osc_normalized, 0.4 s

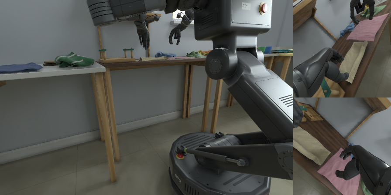R 499 -40 902, 14 3 -99, 97 21 14, 47, tips 15 16 124, 24 78 125, 6 78 125, -10 40 66, -21 39 60. L 478 205 878, 17 -12 -98, -81 56 -21, 47, tips 15 -16 124, 21 -78 125, 4 -78 125, -12 -78 122, -27 -80 110. Base. Camera -452 625 848, 87 -38 -32, -41 -91 -3

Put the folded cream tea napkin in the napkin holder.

[0.000, 0.000, 0.000, 0.000, 0.005, 0.001, 0.02, 0.000, 0.000, 0.000, 0.000, 0.000, 0.000, 0.000, 0.000, 0.000, 0.000, 0.000, 0.000, 0.000, 0.000, 0.000, 0.014, -0.021, -0.006, 0.012, 0.004, -0.074, 0.03, 0.000, 0.000, 0.000, 0.000, 0.000, 0.000, 0.000, 0.000, 0.000, 0.000, 0.000, 0.000, 0.000, 0.000, 0.000, 0.000, 0.000, 0.000]
